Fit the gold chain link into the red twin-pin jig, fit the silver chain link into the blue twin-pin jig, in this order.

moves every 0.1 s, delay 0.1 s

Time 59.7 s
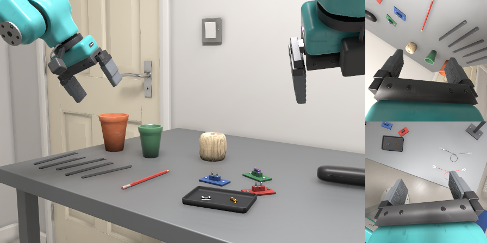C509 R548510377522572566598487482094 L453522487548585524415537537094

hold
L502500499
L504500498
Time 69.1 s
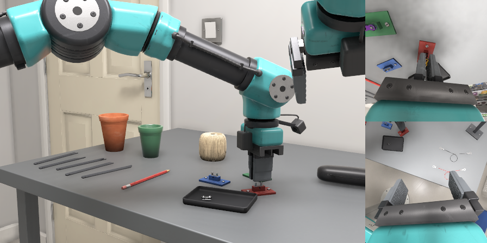C509 R548510377522572566598487482094 L539567468500600500529500404008

L500505501
L500505500
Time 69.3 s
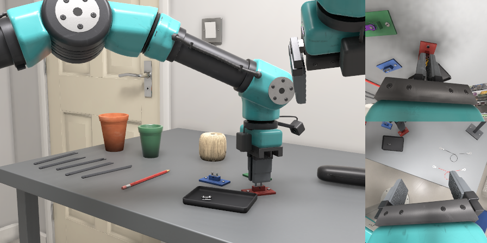C509 R548510377522572566598487482094 L539568468500600500530500405008

L500504500
L500504500
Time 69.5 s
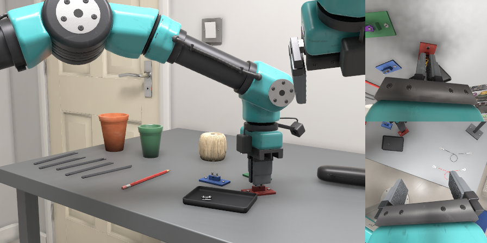C509 R548510377522572566598487482094 L539569468500600500530500404008

L499503500
L499502501
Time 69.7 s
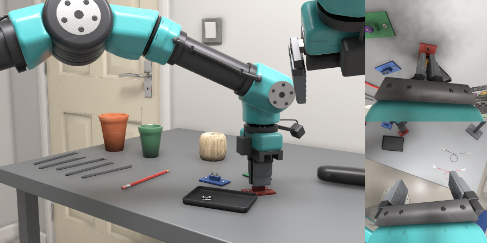C509 R548510377522572566598487482094 L539570468500600500530500404008

L499503501
L499504500
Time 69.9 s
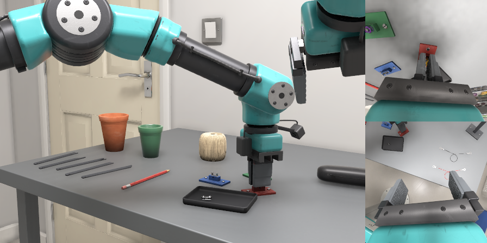C509 R548510377522572566598487482094 L539570468500600500530500404008

L499504500
hold
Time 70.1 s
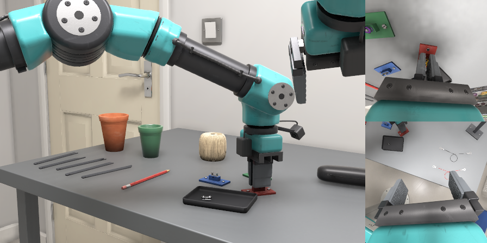C509 R548510377522572566598487482094 L539571468500600500530500404008

hold
L499503501
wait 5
L500500500500500500500
hold
hold
hold
L500500500500500500513
hold
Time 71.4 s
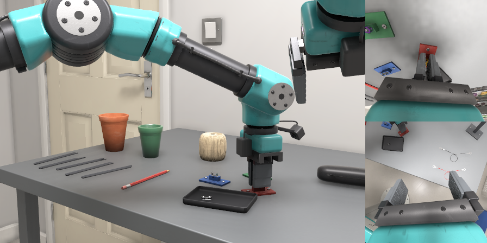C509 R548510377522572566598487482094 L539571468500600500530500404008

hold
hold
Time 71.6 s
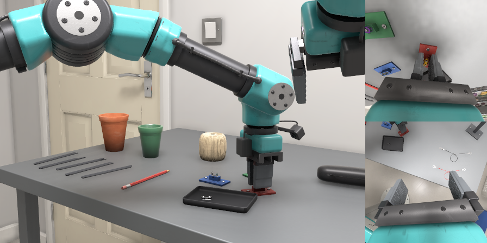C509 R548510377522572566598487482094 L539571468500600500530500404020

hold
L499499500
L497496500
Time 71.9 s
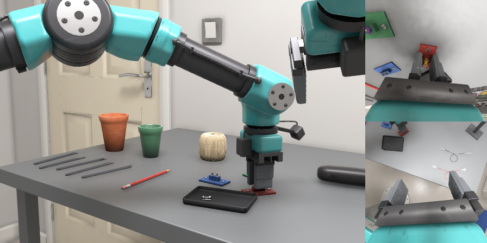C509 R548510377522572566598487482094 L539571468500600500530500404021

L493490498500503500500
L486485493500506500500
